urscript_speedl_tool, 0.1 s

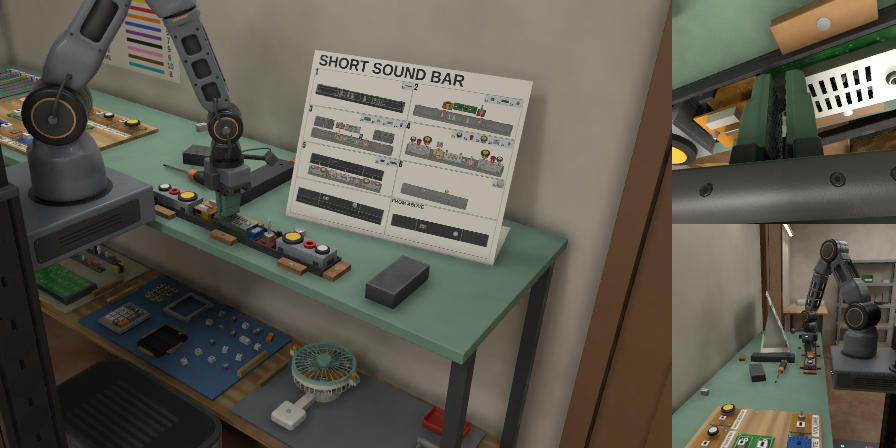R -203 653 1306, 0 100 0, 67 0 -74, 8. Base. Camera 695, 2 46 89, 100 -4 0

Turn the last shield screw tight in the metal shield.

speedl(in_tool([-0.001, 0.027, 0.000, 0.00, 0.00, 2.14]), a=5)
rq_move(240)
set_base([0.000, 0.000, 0.00])
